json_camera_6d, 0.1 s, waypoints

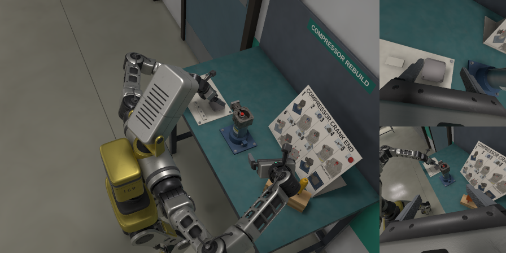R 266 102 1282, -7 -31 95, 100 -4 6, 110. L 146 -146 1905, 61 32 72, 41 65 -63, 90. Base. Camera 2343, 3 -59 -81
{"right": {"position": [0.266, 0.102, 1.282], "rotation": [-0.018, -0.950, -0.313, 0.997, -0.040, 0.065], "gripper": 0.110}, "left": {"position": [0.146, -0.146, 1.905], "rotation": [0.676, -0.686, -0.270, 0.411, 0.655, -0.635], "gripper": 0.090}, "base": [0.000, 0.000, 0.000]}

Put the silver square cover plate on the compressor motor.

{"right": {"position": [0.266, 0.102, 1.281], "rotation": [-0.020, -0.949, -0.316, 0.997, -0.042, 0.063], "gripper": 0.110}, "left": {"position": [0.144, -0.146, 1.919], "rotation": [0.716, -0.621, -0.319, 0.407, 0.742, -0.532], "gripper": 0.090}, "base": [0.000, 0.000, 0.000]}
